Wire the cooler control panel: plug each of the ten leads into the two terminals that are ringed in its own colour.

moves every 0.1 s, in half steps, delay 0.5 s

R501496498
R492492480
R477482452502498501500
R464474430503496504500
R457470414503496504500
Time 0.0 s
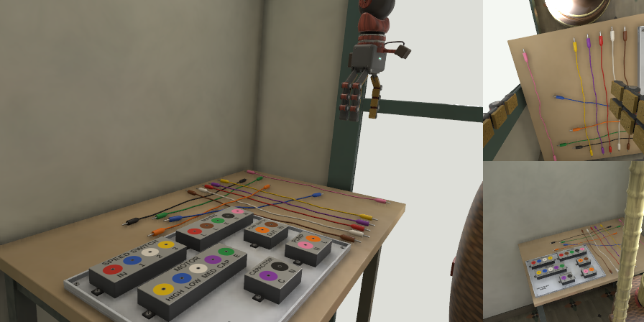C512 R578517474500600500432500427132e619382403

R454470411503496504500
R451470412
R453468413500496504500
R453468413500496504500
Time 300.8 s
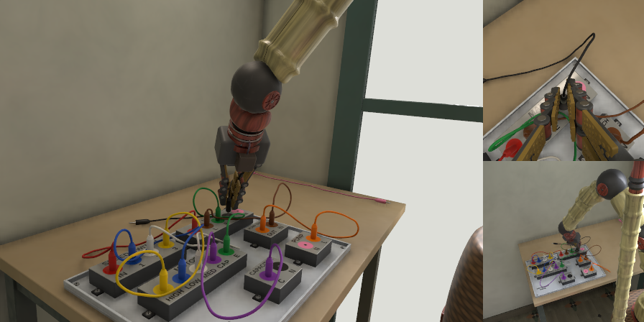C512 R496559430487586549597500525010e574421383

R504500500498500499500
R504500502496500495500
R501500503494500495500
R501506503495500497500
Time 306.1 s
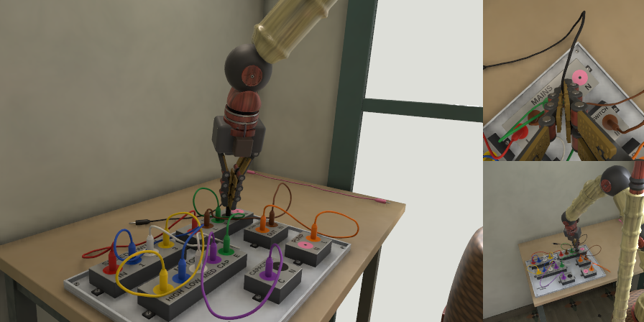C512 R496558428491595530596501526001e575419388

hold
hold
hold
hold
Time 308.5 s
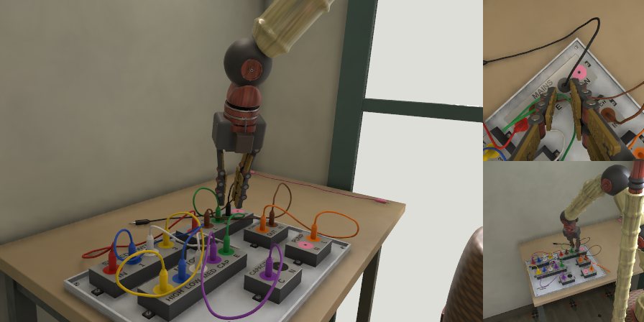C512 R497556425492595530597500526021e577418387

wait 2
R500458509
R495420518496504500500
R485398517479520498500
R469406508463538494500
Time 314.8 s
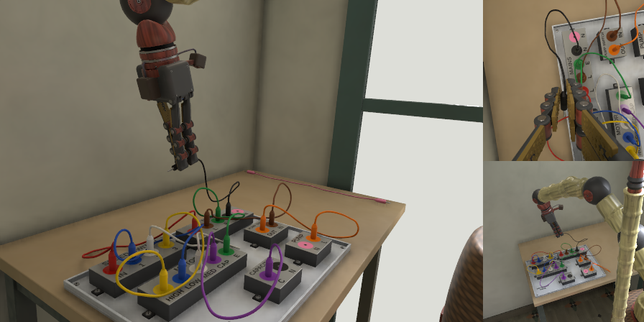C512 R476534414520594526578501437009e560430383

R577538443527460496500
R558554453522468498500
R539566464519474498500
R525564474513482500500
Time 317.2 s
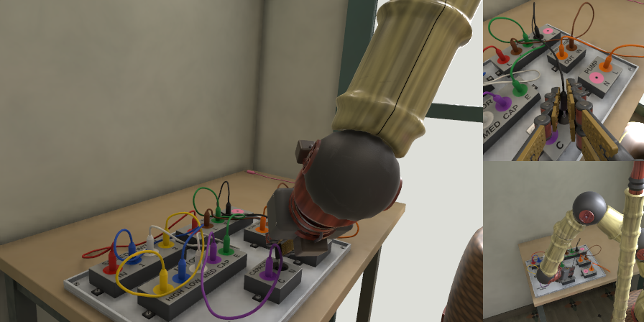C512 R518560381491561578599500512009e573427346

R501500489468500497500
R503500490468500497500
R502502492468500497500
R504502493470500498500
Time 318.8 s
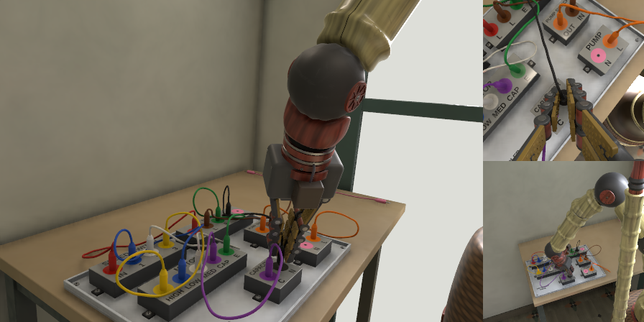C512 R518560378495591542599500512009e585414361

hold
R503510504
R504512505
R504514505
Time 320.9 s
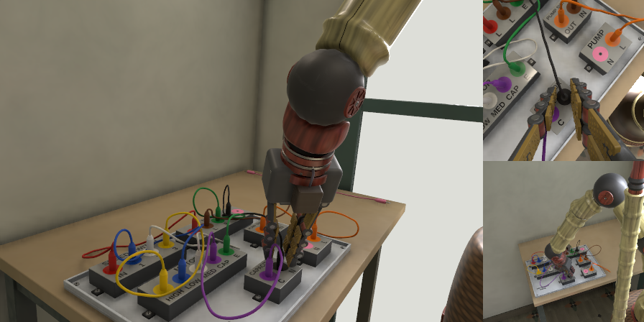C512 R518561378494591542599500513022e584415361

hold
hold
hold
hold
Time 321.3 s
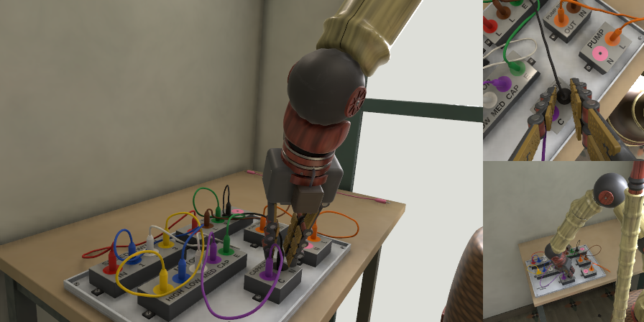C512 R518561377494591542599500513022e584415361

R503460508
R501420521496504500500
R501398537475516501500
R502400557458528498500
R498418582454538501500
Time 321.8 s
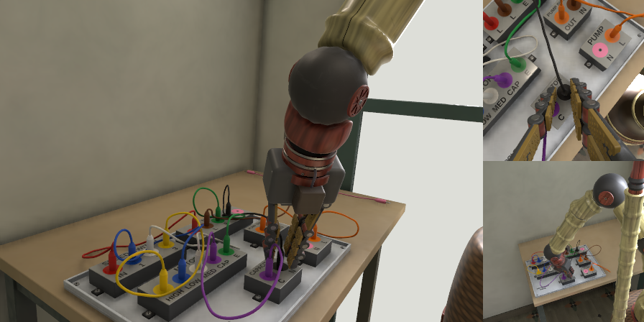C512 R518561376494591542599500513022e585415360

R497442602460544504500
R497466614472546506500
R499480619484546505500
R501492620491546504500
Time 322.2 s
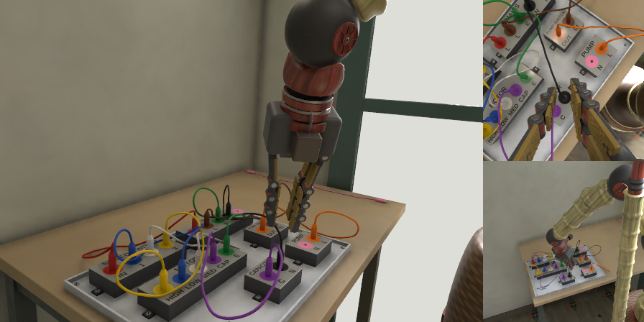C512 R518545381497595531600502505022e595408366

R501496624495546504500
R501498624497546505500
R501500624497546505500
R501500624497546505500
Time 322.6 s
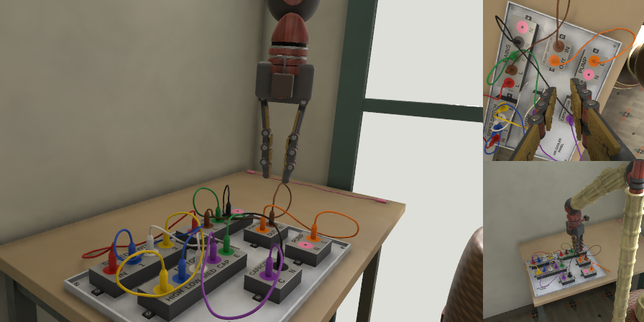C512 R517534404499600505596502472022e602405379

R499498623499546506500
R499498623499546506500
R499498623501546507500
R498500625502546505500
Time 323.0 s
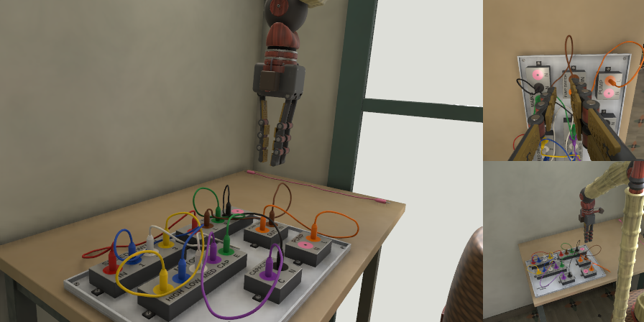C512 R517533431496600499581503441022e599407390

R498498625501546507500
R498500625501546507500
R498500625503546508500
R496498624503546506500
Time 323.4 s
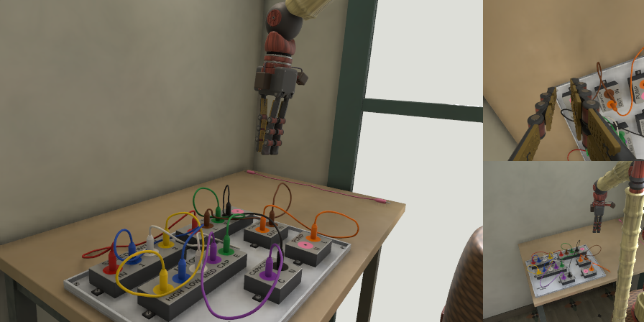C512 R516534459492600498555503417022e595411403

R496498624505546507500
R495502623505548507500
R495506623505548507500
R494520621505546507500
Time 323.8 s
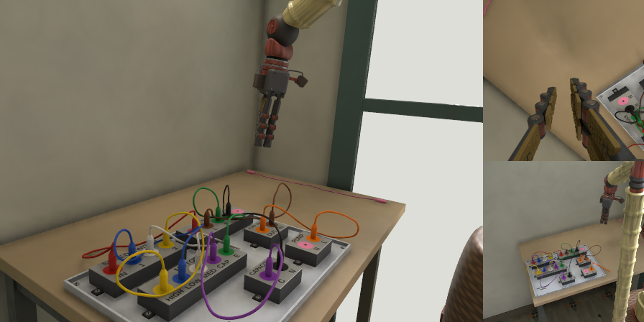C512 R516534486487599501524504403022e592418417

R495538614507544508500
R494560603507540508500
R493576591507536508500
R494586573508528506500
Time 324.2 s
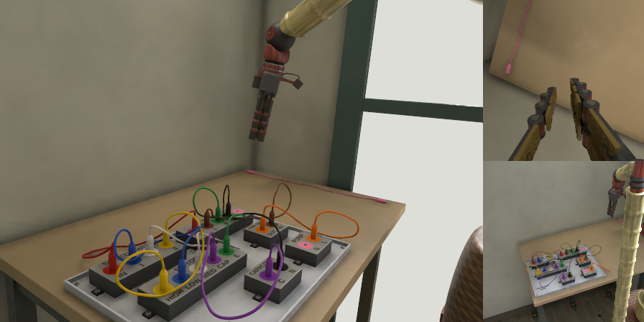C512 R515535514483598507488506401022e589427430

R496586556508522506500
R496572538508518506500
R496552525507512504500
R497524510504506502500
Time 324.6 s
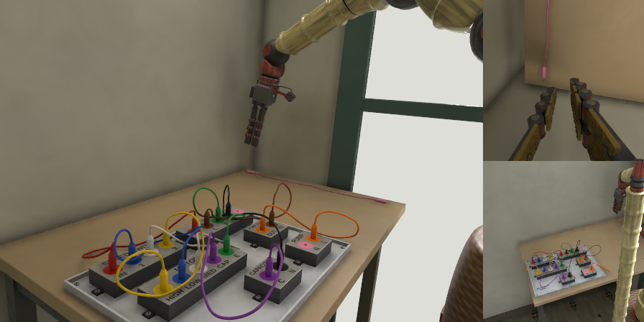C512 R514545539482597515458506410022e585442444

R498506499
hold
hold
hold
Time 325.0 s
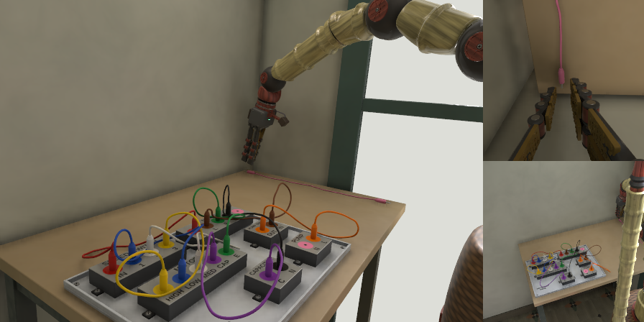C512 R513562551481596522443507418022e582456453

hold
R499496497
R497494496
hold
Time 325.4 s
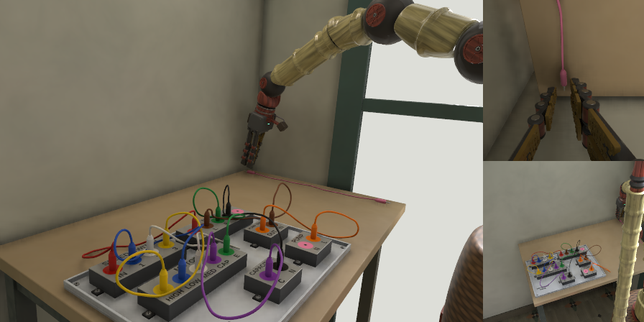C512 R513564552481595523442508419022e581459455

hold
hold
R507502495497500494500
R514508491491500486500
R514512489489500483500
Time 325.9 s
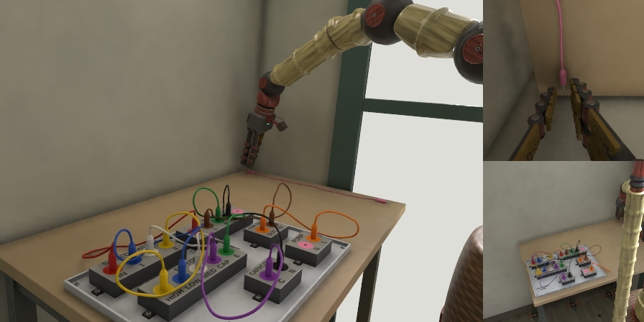C512 R512564552481595523442508419022e581459454

R516512490488500485500
R516514490489500486500
R515516492491500486500
R507518495493500492500
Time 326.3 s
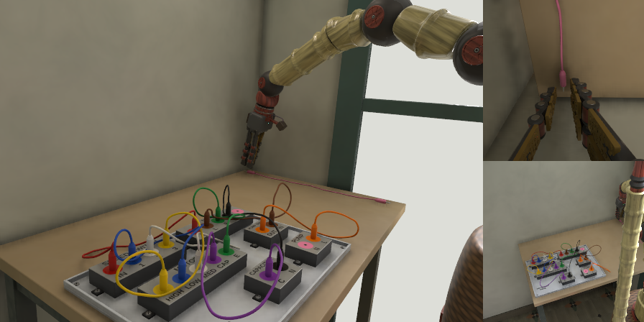C512 R513565551484596521442508419022e581460455

R504516497497500496500
R504510497
R504504497500500500478
hold
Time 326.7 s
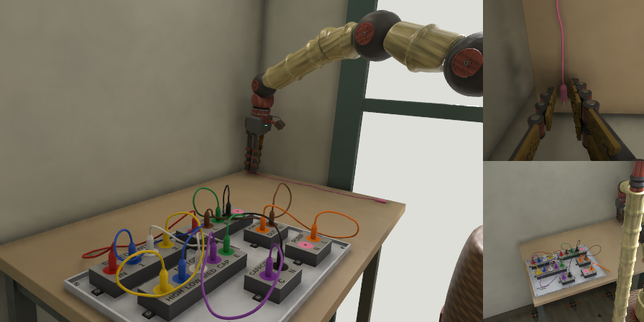C512 R516569549495599513443508418022e578468458

hold
hold
hold
R504502497503500499500
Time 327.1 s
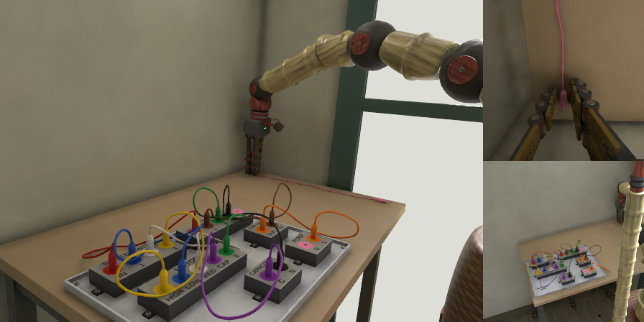C512 R516571549498599510444507418021e576473459

hold
hold
hold
hold
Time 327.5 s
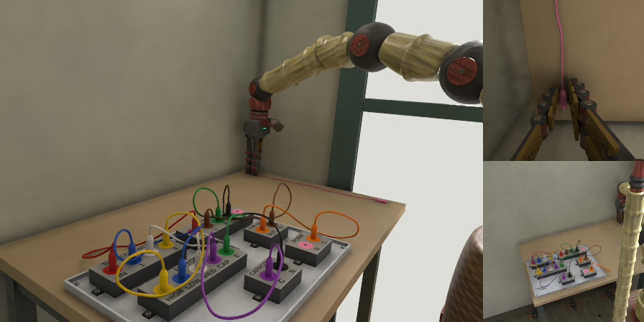C512 R516572549498600510443507418013e576474459

hold
hold
R509462487498500499500
R514420473496498495500
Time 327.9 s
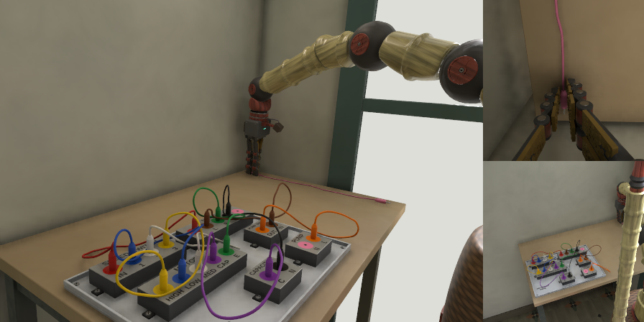C512 R516572549498599510443508418010e576473459

R515382463497498494500
R513378453493498492500
R505386442490496488500
R501404428489496486500
R503428407488494485500
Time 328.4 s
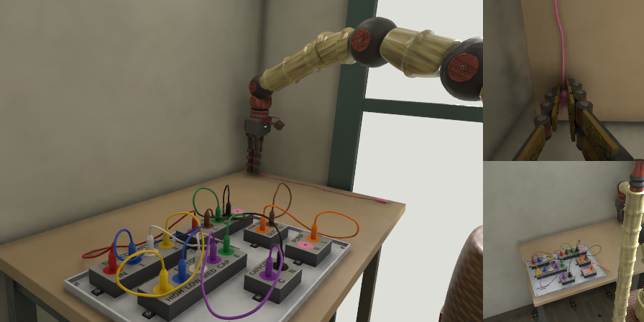C512 R517567548499600510444507418010e577471458

R513448387486494484500
R519470377487494482500
R519486372487494482500
R520496371487494482500
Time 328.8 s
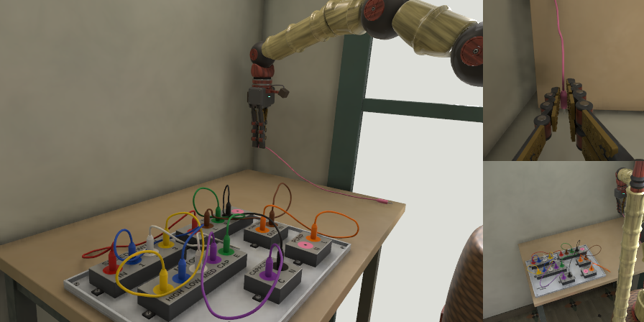C512 R519543537505600505446507416010e579457452

R521496373487494482500
R521494373487494482500
R522494372487496482500
R522496372487496482500
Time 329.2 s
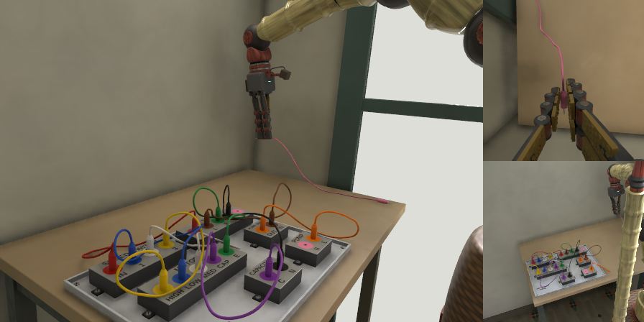C512 R522534513517598497451506413010e578443440

R521496373489494483500
R520496375489494483500
R521494373488494480500
R522496374488494480500
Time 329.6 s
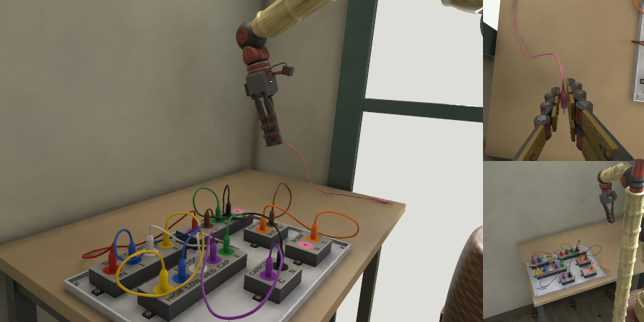C512 R526534486530595490456505411010e578433428

R522496374489494483500
R522498374489496483500
R521496373490494481500
R520500375490494481500
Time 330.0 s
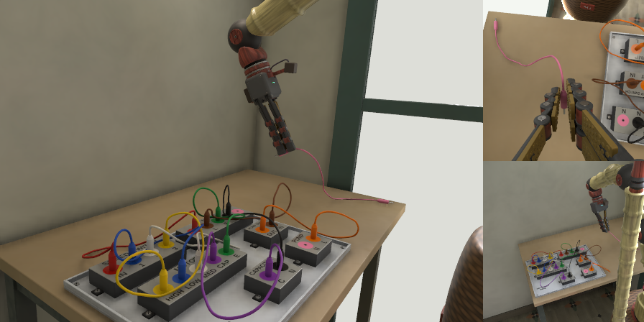C512 R530534459543589485460504408010e578426416

R518506379490494481500
R515520388490494481500
R511536400490496479500
R504558423491496482500
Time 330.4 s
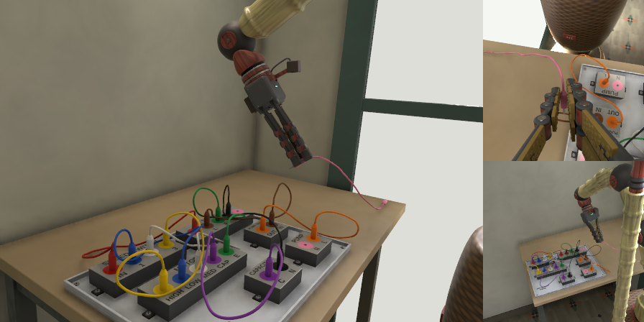C512 R534534432555581482465503406010e576423405

R497570449492496485500
R496568469495496488500
R497554485497498494500
R499528493
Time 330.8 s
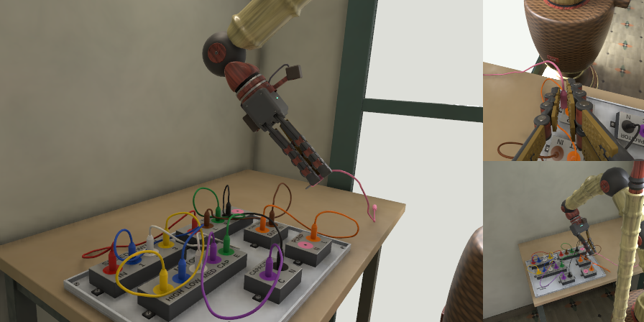C512 R537537406568571481471501404010e572424395

R503506499499500502500
hold
R503496499
Re482504504
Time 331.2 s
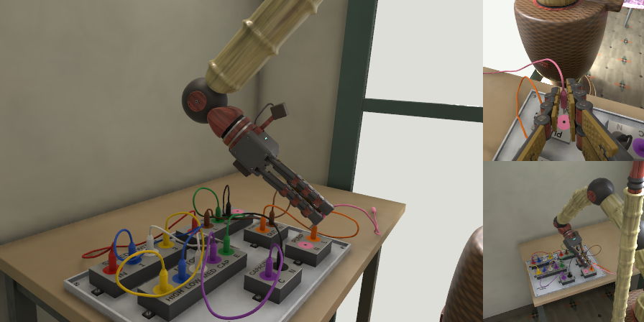C512 R536552396576562480474501403010e559435392

hold
hold
R501508507
R501518512
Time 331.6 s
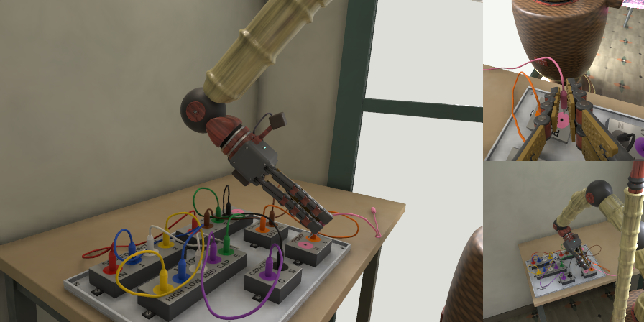C512 R536554396576562480474500403010e557438392

R500522509
R500516504
R502506501
R503500499
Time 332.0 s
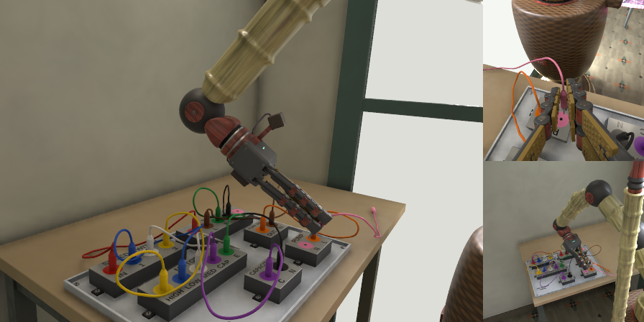C512 R536555396576562480474500403010e556438392

hold
hold
R499500502501500503500
R496500503502500505500
